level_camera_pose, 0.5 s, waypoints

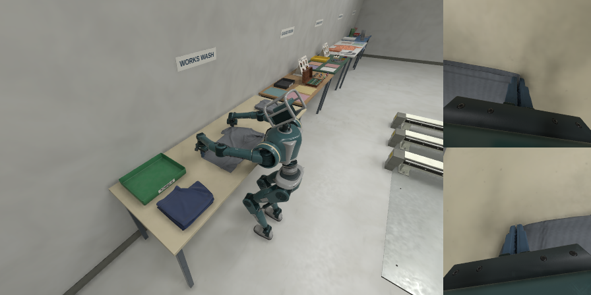R 106 1093 1744, 11 86 49, 98 -1 -20, 3. L -188 1096 1257, 0 100 0, -78 0 62, 3. Base. Camera 1110, -1 62 78, 100 2 0
R527773686511586549598499480003 L453774564500600500422500562003 B500500500

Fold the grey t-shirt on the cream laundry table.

R528766685515589544597497474003 L454770563500600499422501562002
